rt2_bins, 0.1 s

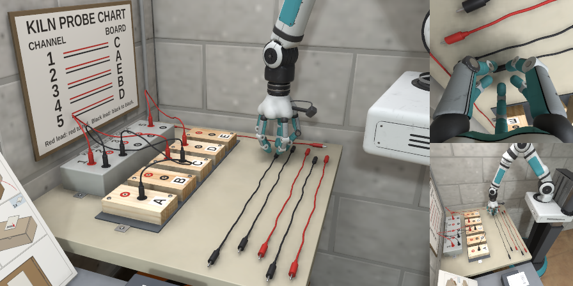R 458 -114 33, 0 0 -100, 87 49 0, 34, tips 0 -25 147, 24 -8 146, 15 20 146, -14 20 146, -24 -8 146. Base. Camera 34 858 468, 50 -78 -38, -84 -54 0

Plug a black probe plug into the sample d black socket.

0 127 128 124 128 128 128 201 128 128 128 128 128 128 128 128 128 128 128 128 128 128 128 128 128 128
